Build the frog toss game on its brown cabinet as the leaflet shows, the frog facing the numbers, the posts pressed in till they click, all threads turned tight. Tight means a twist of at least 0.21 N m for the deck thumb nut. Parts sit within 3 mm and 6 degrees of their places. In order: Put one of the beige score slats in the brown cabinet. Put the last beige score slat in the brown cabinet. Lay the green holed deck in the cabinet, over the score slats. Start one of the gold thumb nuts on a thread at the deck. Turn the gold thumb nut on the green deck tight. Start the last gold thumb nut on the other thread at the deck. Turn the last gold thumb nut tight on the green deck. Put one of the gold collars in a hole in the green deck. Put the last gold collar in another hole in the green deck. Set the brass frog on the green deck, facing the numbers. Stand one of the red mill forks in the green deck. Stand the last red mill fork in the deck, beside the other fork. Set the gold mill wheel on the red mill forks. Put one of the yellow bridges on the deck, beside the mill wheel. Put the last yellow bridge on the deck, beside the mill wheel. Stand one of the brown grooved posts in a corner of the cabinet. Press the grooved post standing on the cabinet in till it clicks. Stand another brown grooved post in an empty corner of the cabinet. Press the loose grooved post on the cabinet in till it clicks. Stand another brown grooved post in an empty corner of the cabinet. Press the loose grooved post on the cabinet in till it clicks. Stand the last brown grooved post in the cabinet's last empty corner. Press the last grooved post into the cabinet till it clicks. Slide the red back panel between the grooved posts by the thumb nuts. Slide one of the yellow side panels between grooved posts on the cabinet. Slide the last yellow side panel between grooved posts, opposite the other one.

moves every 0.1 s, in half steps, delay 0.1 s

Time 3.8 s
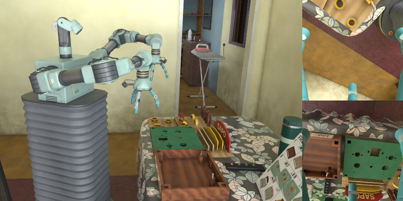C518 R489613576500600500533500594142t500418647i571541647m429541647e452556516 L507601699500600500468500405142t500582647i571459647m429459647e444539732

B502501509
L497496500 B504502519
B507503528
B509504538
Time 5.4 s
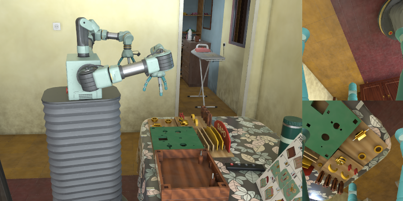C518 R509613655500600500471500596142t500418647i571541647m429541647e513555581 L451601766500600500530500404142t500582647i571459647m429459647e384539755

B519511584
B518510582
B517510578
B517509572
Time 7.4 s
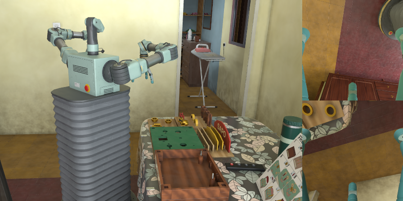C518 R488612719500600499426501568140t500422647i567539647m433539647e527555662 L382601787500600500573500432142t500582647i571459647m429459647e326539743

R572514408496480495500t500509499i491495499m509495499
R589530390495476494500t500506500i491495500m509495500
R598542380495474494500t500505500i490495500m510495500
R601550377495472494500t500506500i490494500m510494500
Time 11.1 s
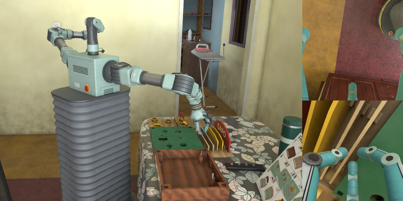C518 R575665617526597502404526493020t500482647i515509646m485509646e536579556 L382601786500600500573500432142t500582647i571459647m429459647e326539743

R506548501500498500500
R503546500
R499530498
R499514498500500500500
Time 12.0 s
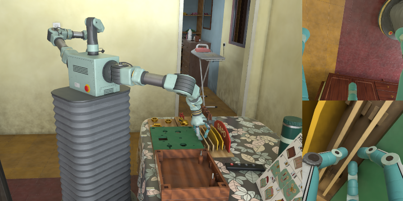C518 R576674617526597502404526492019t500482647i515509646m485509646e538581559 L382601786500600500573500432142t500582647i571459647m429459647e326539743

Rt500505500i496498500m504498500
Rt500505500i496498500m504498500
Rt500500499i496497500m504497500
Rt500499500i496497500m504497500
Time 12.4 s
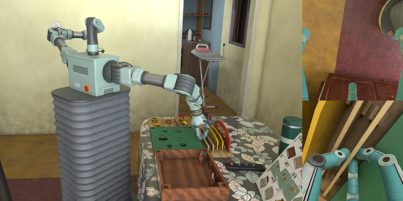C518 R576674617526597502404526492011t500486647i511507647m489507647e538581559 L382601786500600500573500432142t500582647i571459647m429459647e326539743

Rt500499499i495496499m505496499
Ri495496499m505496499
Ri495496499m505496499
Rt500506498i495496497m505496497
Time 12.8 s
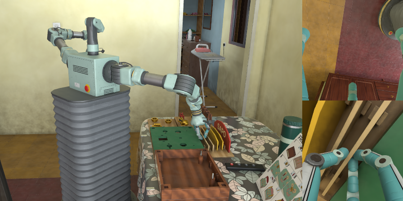C518 R576674617526597502404526492007t500483647i507505647m493505647e538581559 L382601786500600500573500432142t500582647i571459647m429459647e326539743

Rt500513494i487491490m513491490
Rt500520490i479487483m521487483
R500494500t500520489i478486482m522486482
R500474500t500520489
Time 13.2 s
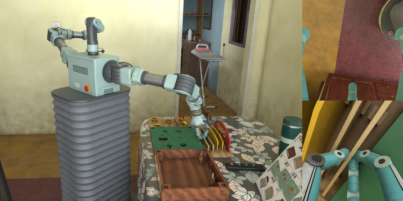C518 R576674617525597502404525493003t500486646i505505646m495505646e538581560 L382601786500600500573500432142t500582647i571459647m429459647e326539743

R499448496500502500500
R496416475500510500500
R487398449500522503500
R471406407502540506500
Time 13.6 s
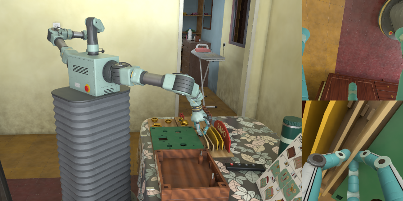C518 R575663614525597501403525497002t500488646i505505646m495505646e535579553 L382601786500600500573500432142t500582647i571459647m429459647e326539743

R458424375502554509500
R451448350502566512500
R449464341502570512500
R448476337503572513500e390528411
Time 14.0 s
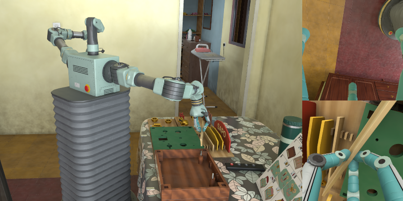C518 R570653595520598496405520525002t500488646i505505646m495505646e524581541 L382601786500600500573500432142t500582647i571459647m429459647e326539743

R447484335504572512500
R447486335506572511500
R445490333506572511500
R447488332508572509500e389516448
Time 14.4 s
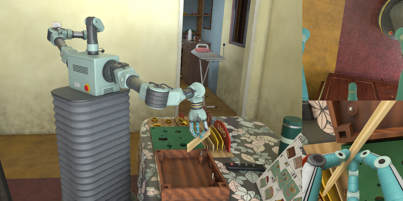C518 R561651568511599492422513561002t500488646i505505646m495505646e505585526 L382601786500600500573500432142t500582647i571459647m429459647e327538743

R447490332509572508500
R447492332508572507500
R447498335509572505500e409508473
R447506339509570505500e424512482
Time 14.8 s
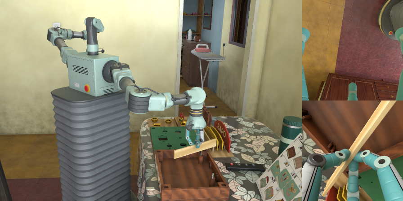C518 R553650540503600495453506588002t500488646i505505646m495505646e487587518 L382601786500600500573500432142t500582647i571459647m429459647e327539743

R452516351510566502500e439518488
R460530383507550502500e459522494
R470540419504536502500e473524499
R483532457e488522502
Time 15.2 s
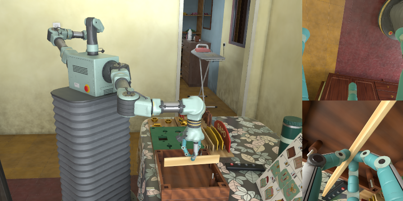C518 R545653517500600500487500599002t500488646i505505646m495505646e476590516 L382601786500600500573500432142t500582647i571459647m429459647e327539743

hold
R498504494
hold
hold
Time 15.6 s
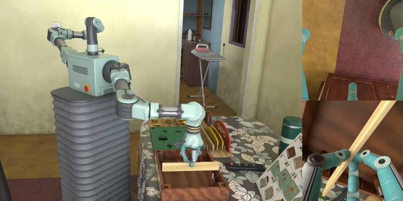C518 R544657513500600500492500600002t500488646i505505646m495505646e474593516 L382601786500600500573500432142t500582647i571459647m429459647e327539743

hold
R497498500494500499500
R497502500487498500500
R494504499484498500500
R497506500
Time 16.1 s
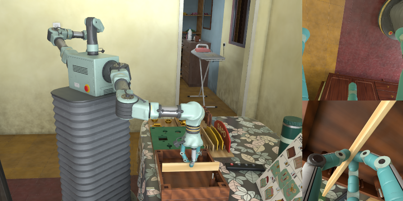C518 R544657513500600496491504600002t500488646i505505646m495505646e474592516 L382601786500600500573500432142t500582647i571459647m429459647e327539743

R497508500
R499510498
R499512498
R499512498
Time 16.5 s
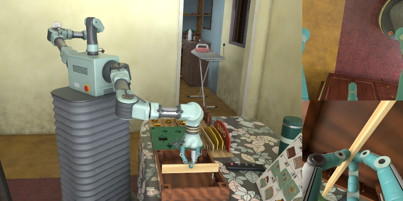C518 R544659513500600493491507599002t500488646i505505646m495505646e474593516 L382601786500600500573500432142t500582647i571459647m429459647e327539743

R499512498
R499512498
R497510500
R497508500
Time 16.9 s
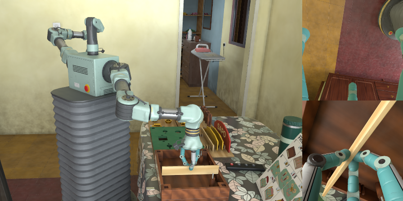C518 R544661513500600493491507599002t500488646i505505646m495505646e474594516 L382601786500600500573500432142t500582647i571459647m429459647e327539743

R497508500
R499510498
R499508498
R499498498
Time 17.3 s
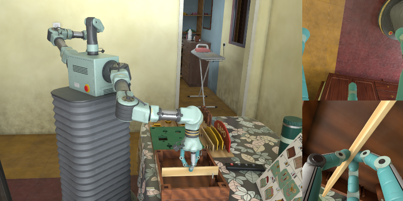C518 R544662513500600493491507599002t500488646i505505646m495505646e474595516 L382601786500600500573500432142t500582647i571459647m429459647e327539743

hold
hold
hold
hold
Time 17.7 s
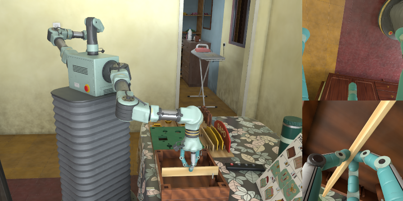C518 R544662513500600493491507599002t500488646i505505646m495505646e474595516 L382601786500600500573500432142t500582647i571459647m429459647e327539743

hold
hold
R500496500
R500496500503500500500
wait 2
R499498498
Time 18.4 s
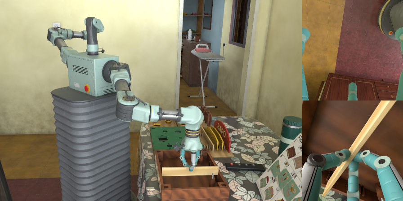C518 R544662513500600494491506599002t500488646i505505646m495505646e474595516 L382601786500600500573500432142t500582647i571459647m429459647e327539743

R499500498
R499502498
R497504500
R497504500
R497504500498500501500
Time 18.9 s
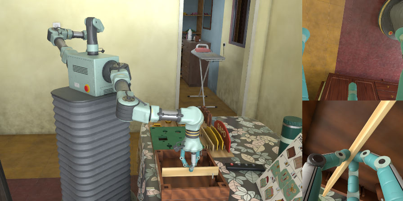C518 R544663513500600494491506599002t500488646i505505646m495505646e475595516 L382601786500600500573500432142t500582647i571459647m429459647e327539743

R499504498
hold
hold
hold
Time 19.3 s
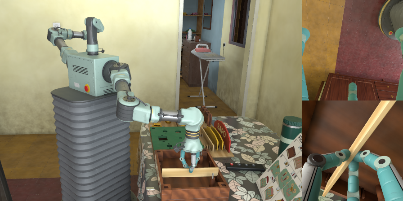C518 R544664513499600493491507599002t500488646i505505646m495505646e475595516 L382601786500600500573500432142t500582647i571459647m429459647e327539743

hold
R497506500
R498516501502500499500
R497526500
R499532498
R499530498
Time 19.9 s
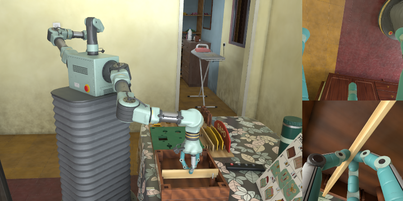C518 R544666513499600494491506599002t500488646i505505646m495505646e475596517 L382601786500600500573500432142t500582647i571459647m429459647e327539743

R500524500
hold
hold
hold
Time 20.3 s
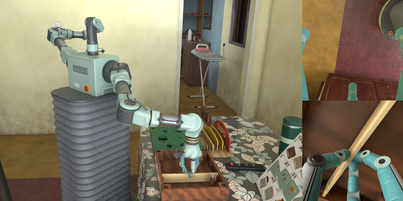C518 R544671513499600494491506599002t500488646i505505646m495505646e475599517 L382601786500600500573500432142t500582647i571459647m429459647e327539743

Rt500513493i483489488m517489488
Rt500505498i494496497m506496497
R499496498t500499500i501500500m499500500
Rt500498500i502501500m498501500
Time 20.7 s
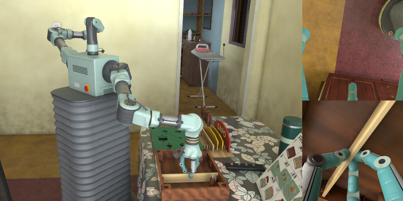C518 R544671513499600494491506599004t500487646i506506647m494506647e475599517 L382601786500600500573500432142t500582647i571459647m429459647e327539743

R499494498t500497499i503501499m497501499
R499490498t500497499i503502499m497502499
R497472500t500491500i509504500m491504500
R500452503500494497500t500493501i509504501m491504501e492478493
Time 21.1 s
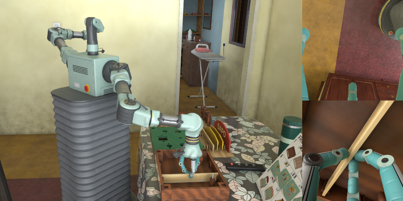C518 R544670513499600494491506599011t500483645i509507646m491507646e475599517 L382601786500600500573500432142t500582647i571459647m429459647e327539743

R506434521502472499500t500497501i508503501m492503501e499466493
R514430543503442500500
R523440566504414502500i502500500
R530458581505398503500m499500500e537458501
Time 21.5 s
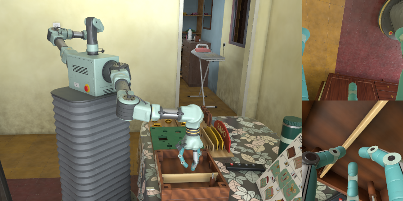C518 R546659519501600495466505594026t500479647i518511647m482511647e476591516 L382601786500600500573500432142t500582647i571459647m429459647e327538743

R533474586507390505500e548462505
R535482588507386505500e557470510
R535488588505384506500e563470514
R533490589505384506500
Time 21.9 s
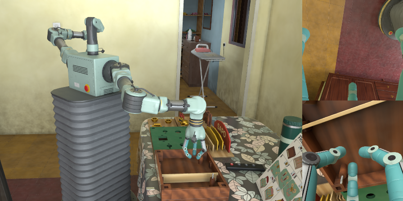C518 R551656532500600498421502562026t500479647i518510646m482511647e482587517 L382601786500600500573500432142t500582647i571459647m429459647e327539743

R533494589503384507500
R533496589502386509500e579470528
R534496590499386508500e580476533
R534498590499386508500e581478537
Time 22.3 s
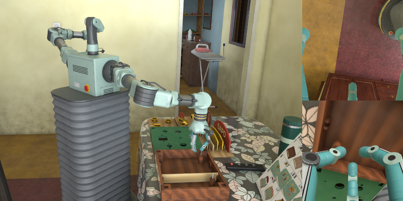C518 R557655547497600499400497500026t500479647i518510646m482511647e494581520 L382601786500600500573500432142t500582647i571459647m429459647e327539743

R533498589498386507500e580482541
R533498589498384507500e580486546
R533498589495384507500e579490547
R533498589494384505500e575496552
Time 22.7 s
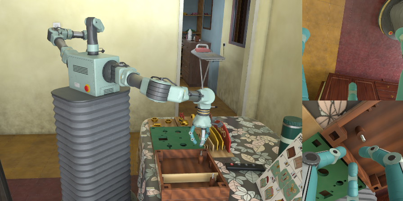C518 R562655561494600494421492439026t500479647i518510646m482511647e507578527 L382601786500600500573500432142t500582647i571459647m429459647e327539743

R533496589494386505500
R532496590493386503500
R532498590491386502500
R532498590491386502500
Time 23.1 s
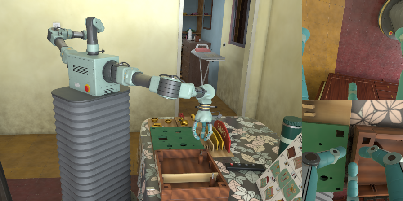C518 R568655576498599487475487404026t500479647i518510646m482511647e519577536 L382601786500600500573500432142t500582647i571459647m429459647e327539743

R533498589492386499500
R533500589492386499500
R532502587492384496500
R532504587492384496500
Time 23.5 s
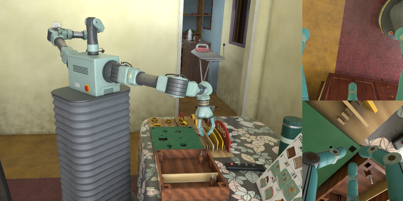C518 R574655591508598484539482410026t500479647i518510646m482511647e528578545 L382601786500600500573500432142t500582647i571459647m429459647e327539743

R532504587493384495500
R532508587495386494500
R531514586497386493500
R531522583497388493500
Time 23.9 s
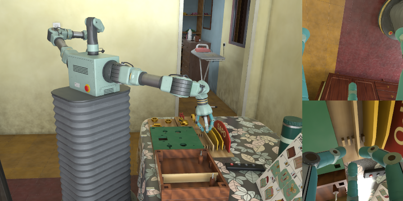C518 R580656606520597489585477453026t500479647i518510646m482511647e534580552 L382601786500600500573500432142t500582647i571459647m429459647e326539743

R527532571498404494500e523510535
R520540553499426496500e521506532
R512532531500458497500e512504521
hold
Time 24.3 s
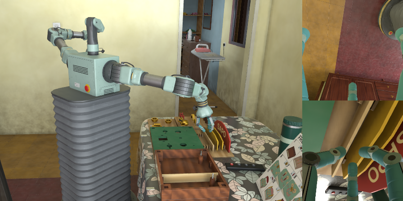C518 R584662618526597500597474503026t500479647i518510646m482511647e537582558 L382601786500600500573500432142t500582647i571459647m429459647e326539743

R500502503502494499500
hold
hold
hold
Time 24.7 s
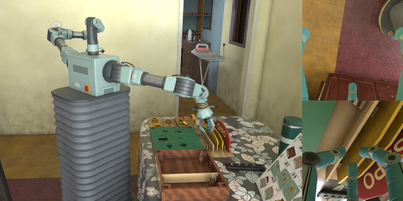C518 R585664619526596502596474508026t500479647i518510646m482511647e538583559 L382601786500600500573500432142t500582647i571459647m429459647e326539743

R502520499t500502499i498499499m502498499
R503542497t500507497i491495496m509495496
R502558499t500502499i497498499m503498499
R500556497t500507498i491495496m509495496
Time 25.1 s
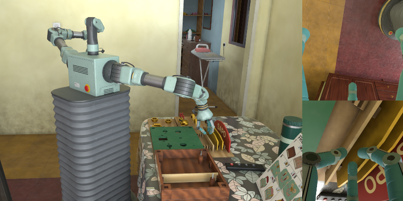C518 R585668619526596502596474508017t500482645i514508645m486508645e538583560 L382601786500600500573500432142t500582647i571459647m429459647e326539743

R499538498t500499502i503501502m497502502
Rt500502500i498498499m503498499
Rt500502499i497498499m503498499
hold
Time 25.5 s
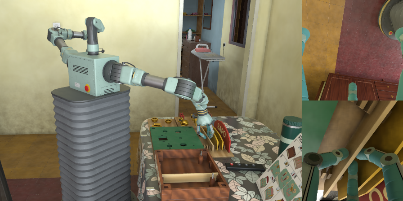C518 R585674619526597502596474508013t500484646i512507644m488507645e539586562 L382601786500600500573500432142t500582647i571459647m429459647e326539743

Ri498499500m502499500
Rt500501500i500500501m500500501
Rt500505498i496497498m504497498
Rt500511495i488492492m512492492
